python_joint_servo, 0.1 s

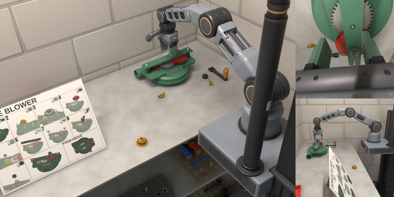R joints 0 56 55 0 70 -93, 666 0 163, 0 0 -100, 100 5 0, 58. Torso joints 583. Base. Camera -552 787 1015, 69 -37 -62, -52 -85 -7
arm.servo_j([0.000, 0.972, 0.953, -0.003, 1.221, -1.619])
arm.gripper.move(0.058)
torso.move(0.583)
base.move(0.000, 0.000, 0.000)

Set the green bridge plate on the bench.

arm.servo_j([0.024, 1.056, 0.801, -0.012, 1.289, -1.589])
